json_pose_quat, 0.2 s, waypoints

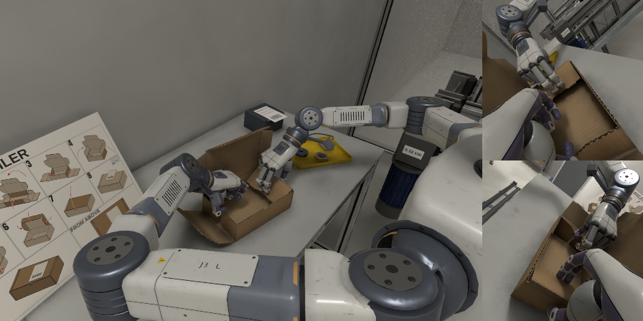R 513 -100 52, 0 11 -99, 5 99 11, 42, tips 15 18 124, 24 74 125, 6 75 125, -10 40 61, -21 40 55. L 528 44 47, -1 -22 -98, 1 98 -22, 23, tips 19 -18 106, 17 -70 107, 6 -44 75, -10 -40 66, -21 -39 59. Base. Camera 32 507 675, 59 -57 -57, -66 -75 7
{"right": {"position": [0.513, -0.100, 0.052], "rotation": [0.001, 0.024, 0.998, 0.053], "gripper": 0.042, "thumb": [0.015, 0.018, 0.124], "index": [0.024, 0.074, 0.125], "middle": [0.006, 0.075, 0.125], "ring": [-0.010, 0.040, 0.061], "little": [-0.021, 0.040, 0.055]}, "left": {"position": [0.528, 0.044, 0.047], "rotation": [0.005, -0.004, -0.994, 0.110], "gripper": 0.023, "thumb": [0.019, -0.018, 0.106], "index": [0.017, -0.070, 0.107], "middle": [0.006, -0.044, 0.075], "ring": [-0.010, -0.040, 0.066], "little": [-0.021, -0.039, 0.059]}, "base": [0.000, 0.000, 0.000]}

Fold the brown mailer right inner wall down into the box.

{"right": {"position": [0.514, -0.099, 0.045], "rotation": [0.000, 0.022, 0.999, 0.027], "gripper": 0.040, "thumb": [0.015, 0.020, 0.124], "index": [0.024, 0.076, 0.125], "ring": [-0.010, 0.041, 0.059], "little": [-0.021, 0.040, 0.054]}, "left": {"position": [0.527, 0.045, 0.037], "rotation": [0.008, -0.004, -0.993, 0.118], "gripper": 0.025, "thumb": [0.020, -0.016, 0.106], "middle": [0.006, -0.043, 0.074]}}
